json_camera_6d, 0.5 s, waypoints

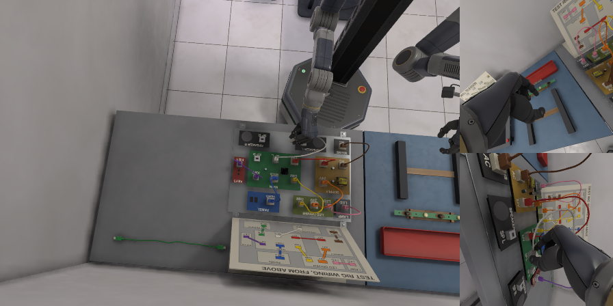R 236 -52 1173, -56 43 71, 41 89 -21, 0, tips 15 36 124, 16 59 126, 7 44 66, -10 41 59, -21 40 53. L 641 -32 960, -1 24 97, 1 -97 24, 17, tips 15 -24 124, 15 -69 125, 6 -44 74, -10 -41 66, -22 -39 60. Base. Camera 1206, 1 -24 -97
{"right": {"position": [0.236, -0.052, 1.173], "rotation": [0.721, -0.175, 0.670, 0.411, 0.887, -0.212], "gripper": 0.000, "thumb": [0.015, 0.036, 0.124], "index": [0.016, 0.059, 0.126], "middle": [0.007, 0.044, 0.066], "ring": [-0.010, 0.041, 0.059], "little": [-0.021, 0.040, 0.053]}, "left": {"position": [0.641, -0.032, 0.960], "rotation": [-1.000, -0.009, -0.010, 0.006, -0.972, 0.236], "gripper": 0.017, "thumb": [0.015, -0.024, 0.124], "index": [0.015, -0.069, 0.125], "middle": [0.006, -0.044, 0.074], "ring": [-0.010, -0.041, 0.066], "little": [-0.022, -0.039, 0.060]}, "base": [0.000, 0.000, 0.000]}

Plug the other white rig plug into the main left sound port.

{"right": {"position": [0.256, -0.065, 1.127], "rotation": [0.911, -0.189, 0.366, 0.310, 0.900, -0.307], "gripper": 0.000, "thumb": [0.016, 0.044, 0.122], "index": [0.017, 0.051, 0.124], "middle": [0.007, 0.044, 0.065], "ring": [-0.011, 0.043, 0.057], "little": [-0.021, 0.040, 0.053]}, "left": {"position": [0.641, -0.032, 0.960], "rotation": [-1.000, -0.009, -0.010, 0.006, -0.972, 0.236], "gripper": 0.017, "thumb": [0.014, -0.024, 0.124], "index": [0.015, -0.069, 0.125], "middle": [0.006, -0.044, 0.074], "ring": [-0.010, -0.041, 0.065], "little": [-0.022, -0.039, 0.060]}, "base": [0.000, 0.000, 0.000]}
